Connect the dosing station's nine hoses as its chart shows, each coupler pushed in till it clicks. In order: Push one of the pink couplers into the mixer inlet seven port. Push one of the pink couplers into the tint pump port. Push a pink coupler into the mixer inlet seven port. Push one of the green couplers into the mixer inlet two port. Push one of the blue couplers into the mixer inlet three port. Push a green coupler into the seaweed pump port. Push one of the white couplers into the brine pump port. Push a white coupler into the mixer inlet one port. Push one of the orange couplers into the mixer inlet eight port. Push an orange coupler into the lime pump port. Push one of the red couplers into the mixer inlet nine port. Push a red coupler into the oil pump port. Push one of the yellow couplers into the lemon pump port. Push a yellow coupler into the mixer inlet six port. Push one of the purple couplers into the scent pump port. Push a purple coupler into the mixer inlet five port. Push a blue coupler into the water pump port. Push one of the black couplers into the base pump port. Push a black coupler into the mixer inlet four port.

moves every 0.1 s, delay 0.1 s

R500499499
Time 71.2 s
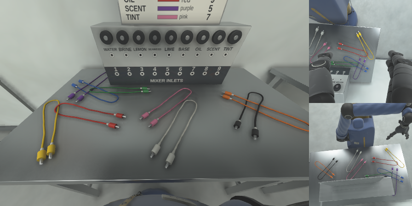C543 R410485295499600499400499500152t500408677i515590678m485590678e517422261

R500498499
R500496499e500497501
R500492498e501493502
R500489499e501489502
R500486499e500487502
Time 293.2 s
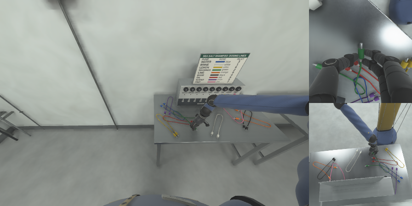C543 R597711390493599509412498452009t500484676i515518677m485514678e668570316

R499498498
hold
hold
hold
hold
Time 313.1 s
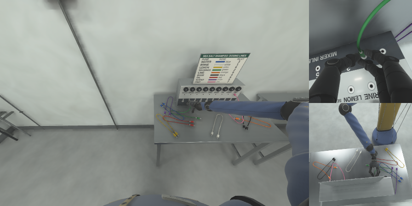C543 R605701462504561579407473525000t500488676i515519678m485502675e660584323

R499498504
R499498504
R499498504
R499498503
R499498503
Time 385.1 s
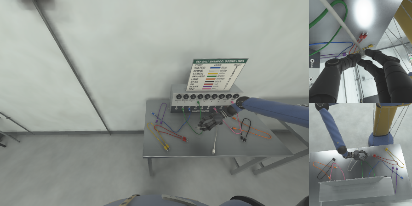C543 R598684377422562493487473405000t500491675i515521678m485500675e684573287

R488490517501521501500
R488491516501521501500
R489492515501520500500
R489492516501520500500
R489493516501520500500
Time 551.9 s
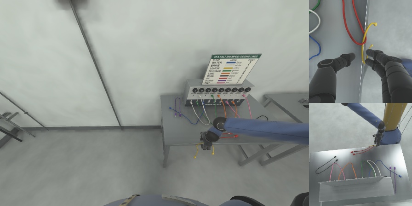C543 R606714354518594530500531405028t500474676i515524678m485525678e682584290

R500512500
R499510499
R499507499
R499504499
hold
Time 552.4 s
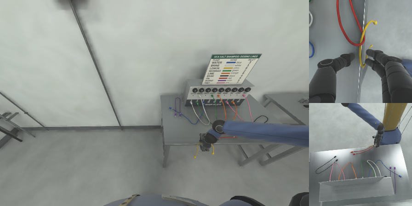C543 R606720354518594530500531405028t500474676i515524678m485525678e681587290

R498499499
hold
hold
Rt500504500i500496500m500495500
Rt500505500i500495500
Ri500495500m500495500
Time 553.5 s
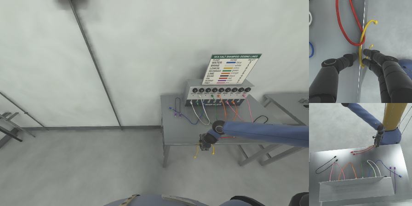C543 R606721354517594530500531405010t500482677i515515678m485515678e681587290

Rt500506500i500495500m500494500
Rt500506499i500495500m500499499
Rt500507499i500495500
Rt500508499i500494500
Ri500494499
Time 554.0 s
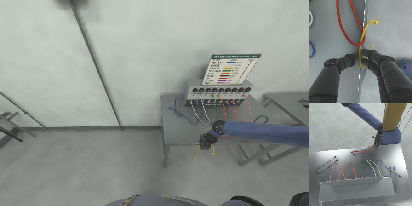C543 R606720355517594531500531405003t500485678i515509679m485513679e681587290

Rt500508499i500493499
Rt500505497i500496498
Rt500515493i500488495m500490496
Rt500525488i500481491m500483493
Rt500528486i500478490m500481492
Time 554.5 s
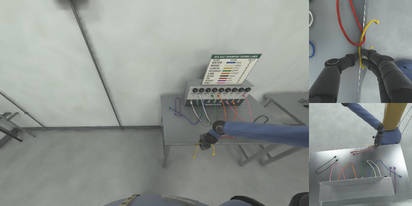C543 R606720354517594531500531405000t500487677i515508679m485512678e681587289

Rt500522489i500482492m500485494
Rt500517492i500485494m500489496
Rt500513494i500488495m500492497
Rt500509496i500491496m500495498
Rt500506498i500494498m500498500
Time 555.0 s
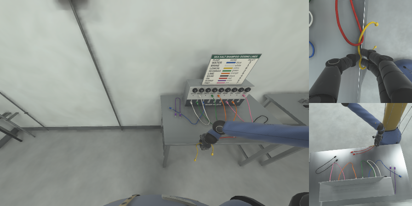C543 R606720354517594531500531405000t500490677i515507679m485510677e681587290

hold
hold
Rm500497499
hold
hold
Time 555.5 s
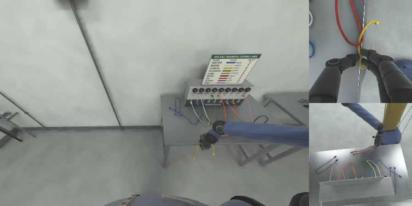C543 R606720354517594531500531405000t500489677i515507679m485510678e681587290

hold
hold
hold
hold
hold
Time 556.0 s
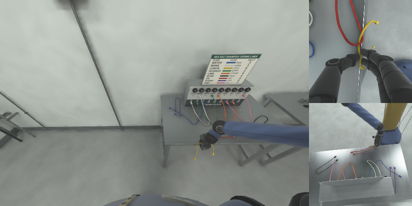C543 R606720354517594531500531405000t500489677i515507679m485510678e681587290

hold
hold
hold
hold
hold
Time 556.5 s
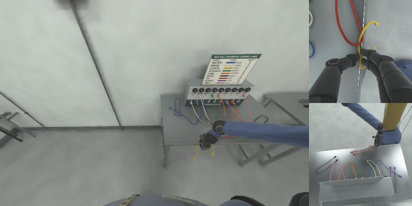C543 R606720354517594531500531405000t500489677i515507679m485510678e681587290

hold
hold
hold
hold
hold
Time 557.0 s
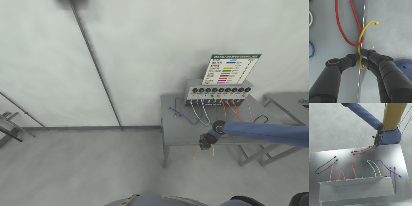C543 R606720354517594531500531405000t500489677i515507679m485510678e681587290

hold
hold
hold
hold
hold
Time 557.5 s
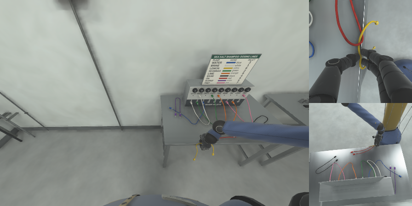C543 R606720354517594531500531405000t500489677i515507679m485510678e681587290

hold
R499500500
R499497500
R499493500
R499489499
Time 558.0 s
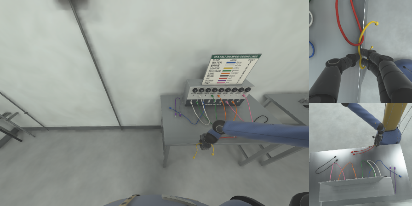C543 R606719354517594530500531405000t500489677i515507679m485511678e681586289

R499486499
R498485499t500508497i500493497
R498484499i500492496m500495498
R498483499t500509496i500491496
R498482499t500510496m500494498e503491499
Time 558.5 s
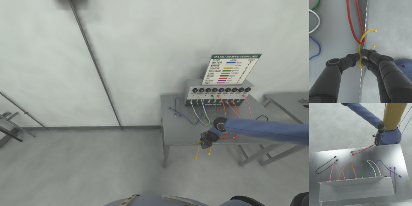C543 R606712354517594530500531405000t500489677i515508679m485510678e682584289

R498481499i500490496e503490499
R498480499t500511495i500489495m500493497e503492498
R497479498t500512495e503492498
R497478499t500512494i500488495m500492497e503491499
R497477500t500513494i500487495
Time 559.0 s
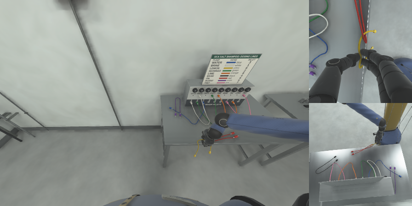C543 R605702354517594530500531405000t500490677i515508679m485510678e683580289

R497476498t500514493m500491496
R497474498i500486494
R497473498t500515493m500491496
R497472499t500516493i500485494m500490496
R497476499t500516492i500485493
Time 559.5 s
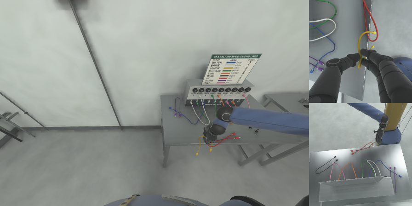C543 R604689353517594530500531405000t500490677i515508679m485509677e684575289

R498482499t500517492i500484493
R498490499t500518491m500489495
Ri500483492m500488495
Rt500519491i500482492
Rt500516492i500484493m500490496
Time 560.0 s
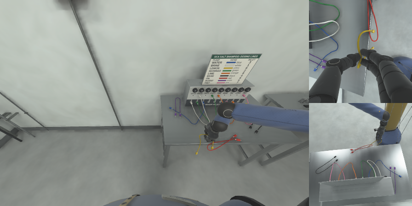C543 R604683353517594530500530405000t500491676i515508679m485508677e684572290

Rt500512494i500488495m500493497
hold
hold
hold
hold
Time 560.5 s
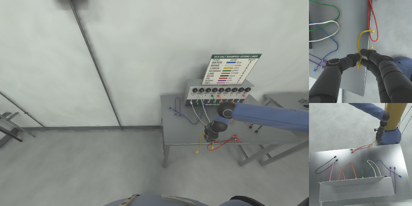C543 R604683353517594530500530405000t500491676i515508679m485508677e684572290

hold
hold
hold
R498495498501500500500
R498491498
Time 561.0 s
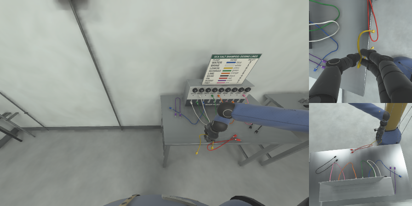C543 R604683353517594530500531405000t500491676i515508679m485508677e684572290

R499487497e503491495
R499484497e503487497
R498482497e501482500
R498481498e500480501
R498480499t500514494i500487494m500492497e501480500
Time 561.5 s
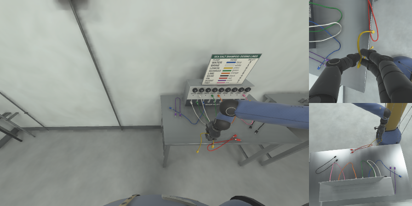C543 R603676353517594531500532405000t500491676i515508679m485508677e684567290

R498480498t500513494m500493497e500482499
R498479498t500512494i500488495e501480499
R498479499e501479499
R498479499t500515493i500485494m500491496e501479500
R497479499t500514494i500487494m500492497e500479501
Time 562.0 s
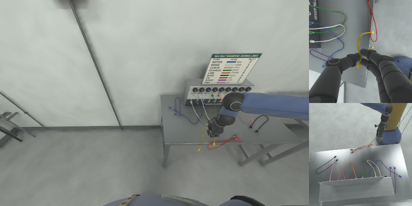C543 R603665352517594531500532405000t500491676i515508679m485508677e684555292

R497478499e500481499
R497476499t500516492i500485493m500490496e500480498
R497478498t500519491i500482492m500488495e499479498
R497476498t500514493i500486494m500492496e498477498
R497474498e498478497
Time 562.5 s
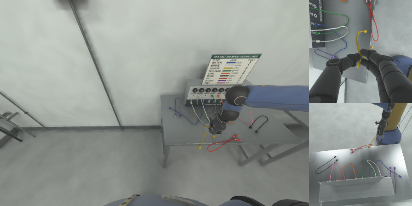C543 R602654352517594531500531405000t500491676i515508679m485508677e683543293

R497473498t500512494i500488495m500493497e499481495
R496473499e498480495
R496472499m500493497e498479494
R495469498t500515493i500485494m500491496e499482493
R495467498t500513494i500486494m500492497e499485493
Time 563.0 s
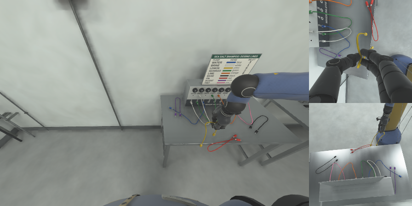C543 R600638352517594531500531405000t500491676i515508679m485508677e681528292

R495466498t500516492i500484493m500490496e499485492
R495466499500501499500t500519491i500482492m500488495e500480492
R496471498t500521489i500480491m500486494e498481493
R496478499t500520489i500481491m500487494e500485493
R497487499t500517491i500483492m500489495e501493494
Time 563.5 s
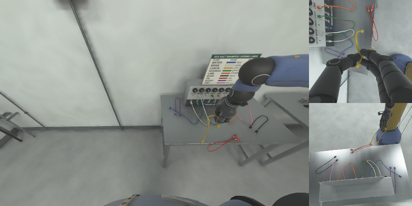C543 R599624351517593531500532405000t500492676i515507679m485508677e680519290

Rt500511495i500488495m500494498
hold
Rm500494497
hold
hold
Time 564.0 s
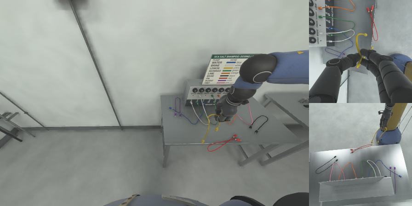C543 R599622352518594531500531405000t500491676i515507679m485508677e679516290

hold
R498499498
R498499498
hold
hold
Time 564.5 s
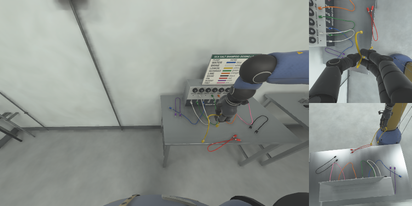C543 R599622351518594531500531405000t500491676i515507679m485508677e679516290

hold
hold
hold
hold
hold
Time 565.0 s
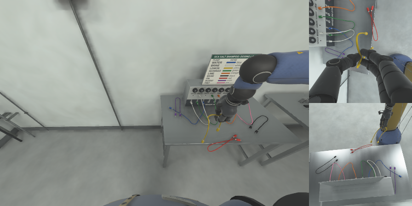C543 R599622351518594531500531405000t500491676i515507679m485508677e679516290

hold
hold
hold
hold
hold
